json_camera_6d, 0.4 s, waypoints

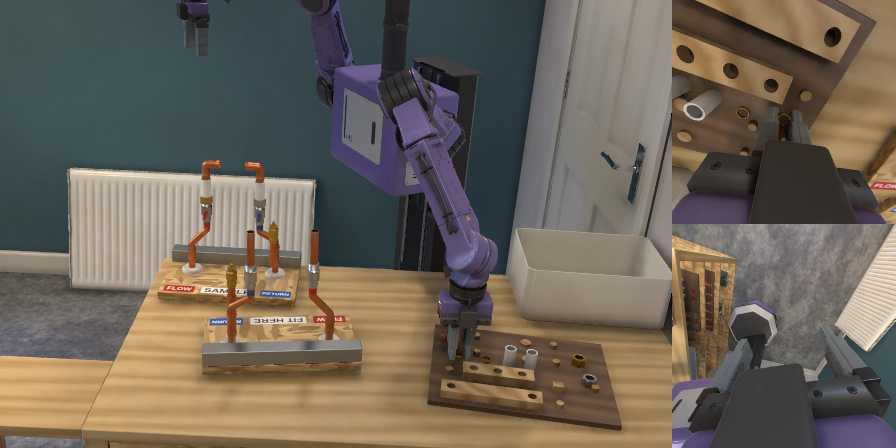R -376 -475 2150, -4 91 41, -46 -38 80, 94. L 238 246 1542, -5 91 41, -100 -3 -3, 18. Base. Camera 878, 4 -91 -41
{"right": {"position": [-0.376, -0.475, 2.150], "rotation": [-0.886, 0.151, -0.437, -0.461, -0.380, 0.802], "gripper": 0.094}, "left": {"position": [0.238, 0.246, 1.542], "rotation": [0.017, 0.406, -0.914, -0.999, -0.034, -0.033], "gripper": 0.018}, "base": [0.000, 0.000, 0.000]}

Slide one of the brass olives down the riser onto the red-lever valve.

{"right": {"position": [-0.376, -0.476, 2.151], "rotation": [-0.887, 0.150, -0.438, -0.461, -0.379, 0.803], "gripper": 0.094}, "left": {"position": [0.176, 0.113, 1.491], "rotation": [-0.007, 0.409, -0.913, -0.999, -0.041, -0.010], "gripper": 0.000}, "base": [0.000, 0.000, 0.000]}
